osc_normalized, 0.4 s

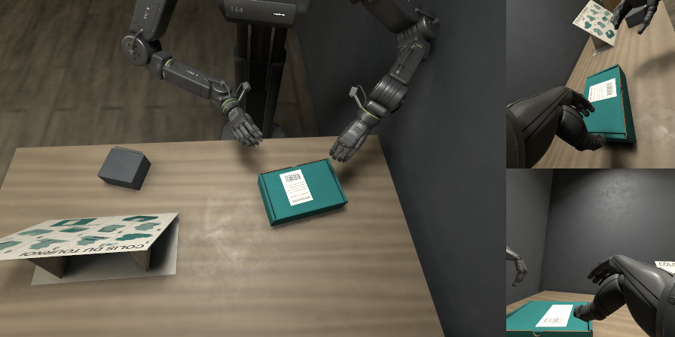R 391 39 191, 43 78 -46, 77 -5 64, 50, tips 12 8 105, 18 71 106, 3 71 106, -11 71 102, -23 73 91. L 395 288 180, 0 0 -100, -81 58 0, 42, tips 12 -12 105, 18 -67 106, 3 -67 106, -11 -67 102, -23 -69 92. Base. Camera 804 40 829, -43 -1 -90, -11 99 4

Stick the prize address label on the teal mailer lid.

[0.000, 0.000, 0.000, 0.000, 0.000, 0.000, -0.25, 0.000, 0.000, 0.000, 0.000, 0.000, 0.000, 0.000, 0.000, 0.000, 0.000, 0.000, 0.000, 0.000, 0.000, 0.000, -0.054, 0.102, 0.046, 0.004, -0.010, 0.032, -0.24, 0.000, 0.000, 0.000, 0.000, 0.000, 0.000, 0.000, 0.000, 0.000, 0.000, 0.000, 0.000, 0.000, 0.000, 0.000, 0.000, 0.000, 0.000]
